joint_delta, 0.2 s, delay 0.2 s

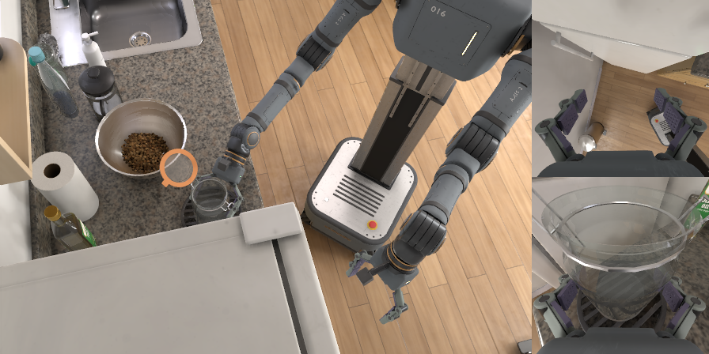R joints 12 17 69 49 -18 -35, 687 -332 996, 92 7 -39, 7 -100 -1, 106. L joints 66 -8 50 -3 -92 -24, 748 126 1241, 40 -6 -91, -47 -87 -15, 106. Torso joints 905. Camera 1063 14 2269, -39 -19 -90, -52 85 4

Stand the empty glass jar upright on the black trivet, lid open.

R378544639436504622500 L499500503500499500500
